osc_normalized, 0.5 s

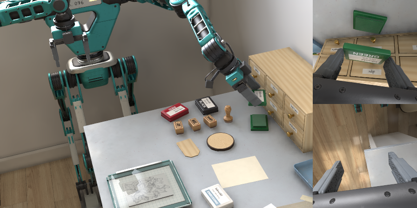R 384 -83 236, 0 0 -100, 0 100 0, 94. L 672 461 119, 24 57 -78, -92 39 0, 83. Camera 1862 -111 957, -82 17 -54, 26 96 -10

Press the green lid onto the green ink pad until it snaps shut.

[-0.001, -0.001, -0.184, 0.000, 0.000, 0.000, -1.00, -0.001, 0.002, -0.187, 0.000, 0.000, 0.000, -0.40]
